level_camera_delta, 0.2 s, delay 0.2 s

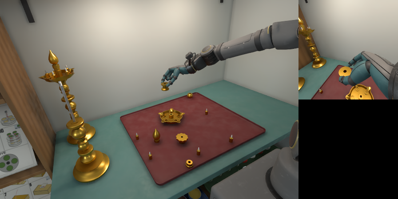R 45 285 680, -68 65 -35, -46 0 89, 19, tips 13 17 104, 12 59 105, 5 38 53. Base. Camera 1378, -5 47 88, 100 10 0

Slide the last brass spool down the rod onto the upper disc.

R402437451501495501485t501512498i501489497m500500500 B500500500
